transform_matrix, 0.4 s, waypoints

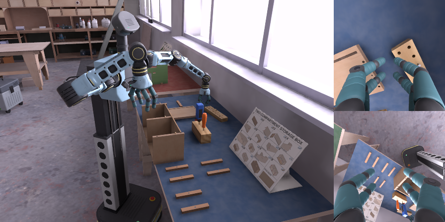R 371 -370 1322, 6 3 -100, -94 34 -4, 60, tips 19 -38 131, 19 38 131, -19 38 131, -19 -39 131. L 390 626 927, 1 -1 -100, 97 24 0, 16, tips 19 16 131, 19 -16 131, -19 -16 131, -19 16 131. Base. Camera 817 -1188 1735, -35 83 -43, 92 38 -1
right matrix: -0.340 -0.939 0.057 0.371 -0.939 0.342 0.029 -0.370 -0.047 -0.044 -0.998 1.322; gripper: 0.060; thumb: 0.019 -0.038 0.131; index: 0.019 0.038 0.131; middle: -0.019 0.038 0.131; ring: -0.019 -0.039 0.131
left matrix: -0.240 0.971 0.005 0.390 0.971 0.240 -0.006 0.626 -0.007 0.003 -1.000 0.927; gripper: 0.016; thumb: 0.019 0.016 0.131; index: 0.019 -0.016 0.131; middle: -0.019 -0.016 0.131; ring: -0.019 0.016 0.131
base: 0.000 0.000 0.000

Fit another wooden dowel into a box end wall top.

right matrix: -0.340 -0.939 0.056 0.372 -0.939 0.342 0.029 -0.369 -0.047 -0.042 -0.998 1.322; gripper: 0.059
left matrix: -0.240 0.971 0.004 0.392 0.971 0.240 -0.005 0.626 -0.006 0.002 -1.000 0.926
base: -0.011 0.053 -0.174
